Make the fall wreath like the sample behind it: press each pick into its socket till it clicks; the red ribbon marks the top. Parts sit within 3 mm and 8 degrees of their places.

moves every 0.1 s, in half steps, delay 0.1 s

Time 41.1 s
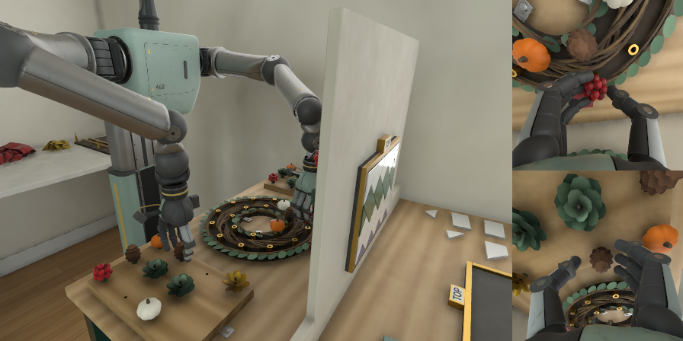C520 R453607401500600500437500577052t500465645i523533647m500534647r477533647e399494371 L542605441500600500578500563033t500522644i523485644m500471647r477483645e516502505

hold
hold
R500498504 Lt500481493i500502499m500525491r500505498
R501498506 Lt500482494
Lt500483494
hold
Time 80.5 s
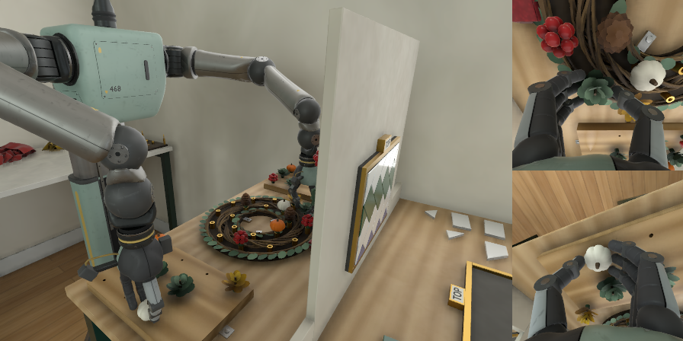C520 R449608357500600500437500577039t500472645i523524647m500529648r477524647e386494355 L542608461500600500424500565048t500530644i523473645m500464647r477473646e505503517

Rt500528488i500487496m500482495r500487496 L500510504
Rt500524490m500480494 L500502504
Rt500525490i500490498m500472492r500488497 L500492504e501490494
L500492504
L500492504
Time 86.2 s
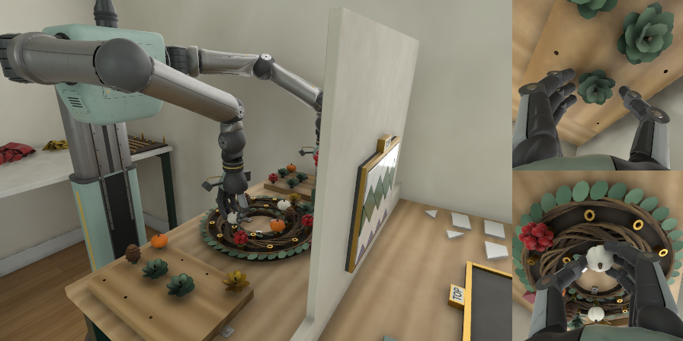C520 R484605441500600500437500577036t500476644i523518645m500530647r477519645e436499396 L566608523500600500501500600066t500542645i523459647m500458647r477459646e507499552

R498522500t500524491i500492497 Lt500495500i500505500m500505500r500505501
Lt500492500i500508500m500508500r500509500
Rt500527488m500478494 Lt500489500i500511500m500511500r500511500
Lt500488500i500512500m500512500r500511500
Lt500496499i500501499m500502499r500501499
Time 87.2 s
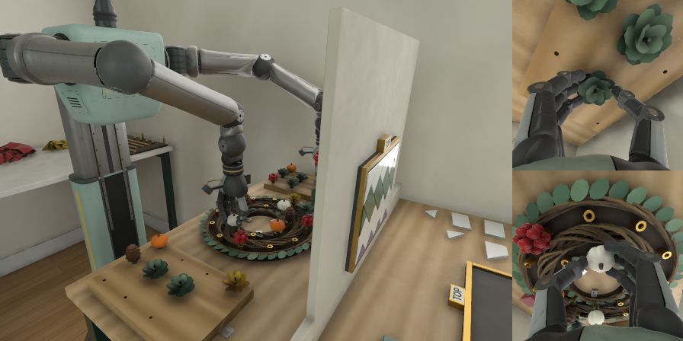C520 R484607441500600500437500577036t500478643i523518644m500531647r477519645e436500396 L566608523500600500501500600049t500530644i523474645m500464647r477472646e507500552

R496492500 Lm500526494
hold
hold
R498496500t500513496i500495499m500488498r500494499 L496472500
R498500500t500500499i500499500m500499500r500499500 L496444500
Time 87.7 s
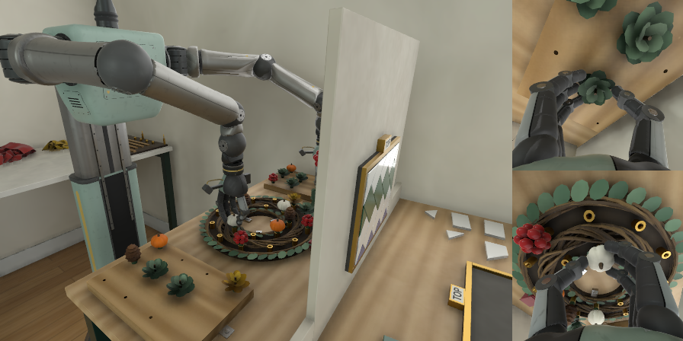C520 R484607441500600500437500577036t500477643i523518645m500531647r477519645e436499396 L566608523500600500501500600048t500530644i523475646m500464647r477473646e507500552

Rt500499500i500501500m500501500r500501500 L494420495
L489414487
Rt500500499i500501500m500501500r500501500 L480422458e501458492
R496494500t500499500i500501500r500501500 L470442428e503464470
R496474500t500496500i500506500m500505500r500506500 L460468407
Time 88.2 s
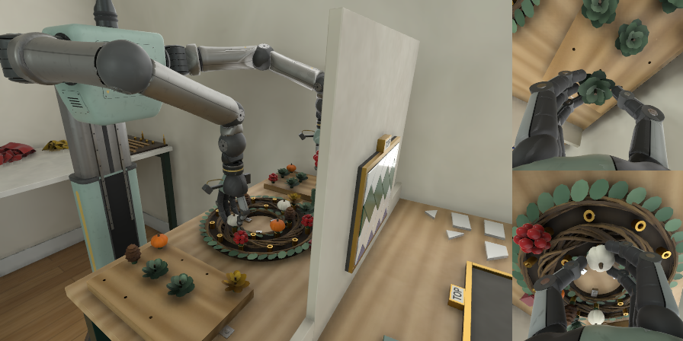C520 R484607441500600500437500577041t500475643i523520645m500533647r477521646e436499396 L565590519500600500501500600048t500530644i523475646m500464647r477473646e506489556

R496450498t500489501i500515500m500507499r500515500 L457488399
R494430485t500488501i500516501m500507499r500517500 L455496397
R485428468t500496501i500505501m500498499r500505500 L455498398
R474446439t500497501i500502501m500499500r500502501 L455498397
R463474412t500496501i500504501m500503500r500503501e454474439 L457498397
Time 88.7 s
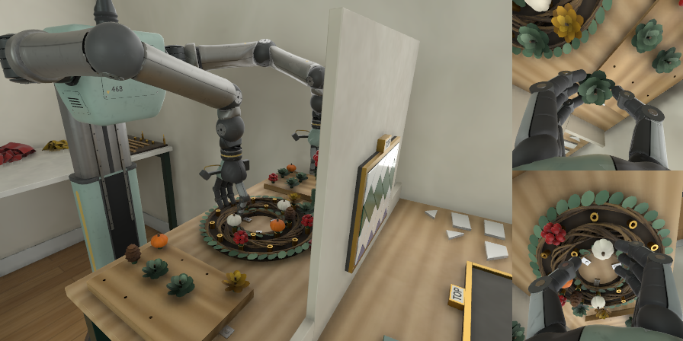C520 R483594438500600500437500577056t500465644i523534646m500539647r477535646e433491391 L554586492500600500501500600048t500530644i523475646m500464647r477473646e508487543

R459492397t500492500i500508500m500508500r500507500e445482432 L459498397
R459496393t500493500i500507500m500506500r500506500e442488437 L457498397t500473491i500510497m500524495r500515496
R459498395m500502500 L457500399
R459500397m500499500 L456498403e483508412
R461498397m500498500 L457496399e476506405
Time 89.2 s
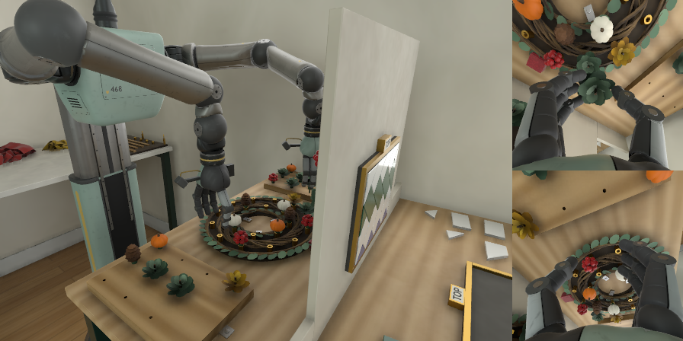C520 R473591411500600500437500577067t500459645i523540646m500544647r477540647e418486373 L544586464500600501501499600048t500531644i523475646m500464647r477473646e507489523

R459498397m500497500 L457498399e467512398
R459500397m500498500 L457500401e463516399
R462500401 L458498403e453514398
R467510418 L465504418
R475520437 L473508437
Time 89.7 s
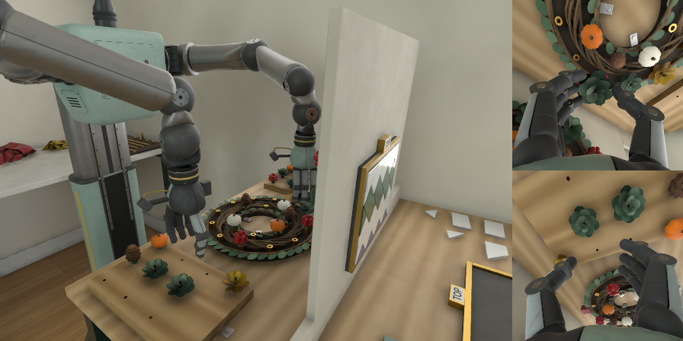C520 R463591383500600501437500577066t500458645i523541646m500541647r477540647e400484361 L533586436500600500501500600048t500531644i523475646m500465647r477473646e498491497

R486526462 L480514460
R494524485 L490516481
R498516500 L496512496
L498502504
hold
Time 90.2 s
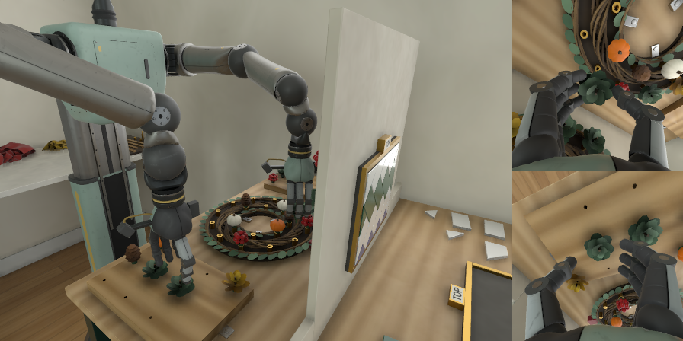C520 R459597373500600501437500577066t500458645i523541646m500541647r477540647e396487359 L529589424500600500501500600048t500531644i523475646m500465647r477473646e490496485

hold
hold
hold
L499500506
R501496506 L499500510
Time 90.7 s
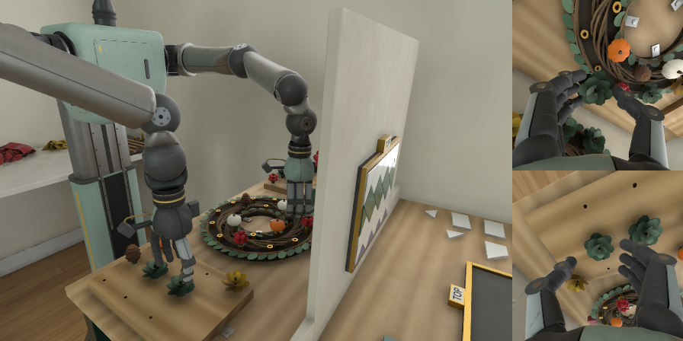C520 R460597373500600500437500577066t500458645i523541646m500541647r477540647e396487359 L529589424500600500501500600048t500531644i523475646m500465647r477473646e490495485

hold
L499498508
L497498506
hold
R500500502 L495500506
R500516504 L497526506
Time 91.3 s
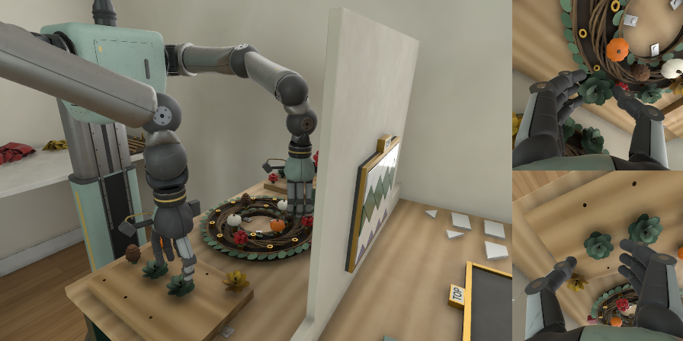C520 R460597373500600500437500577066t500458645i523541646m500541647r477540647e396487359 L529589425500600500501500600048t500531644i523475646m500465647r477473646e491495486

R500536504 L497558506
R500546502 L495564506
R500542500 L498550504
R498530502 L498534504500500500500
R498518504 L495524506
